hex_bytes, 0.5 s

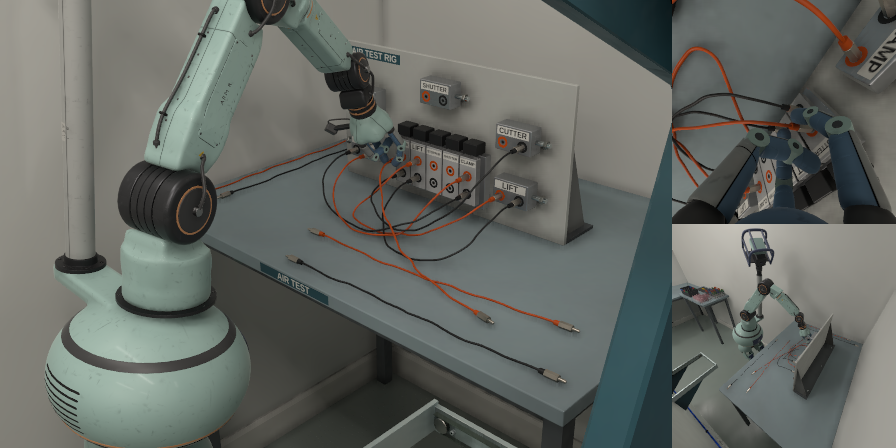R 85 673 1733, 32 90 30, 65 -44 62, 27, tips 0 29 102, 15 9 147, -16 9 146. Base. Camera 778, -2 43 90, 100 4 0

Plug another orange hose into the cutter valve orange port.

800800800800800800FF98008008006F975A75D90976E764800800800
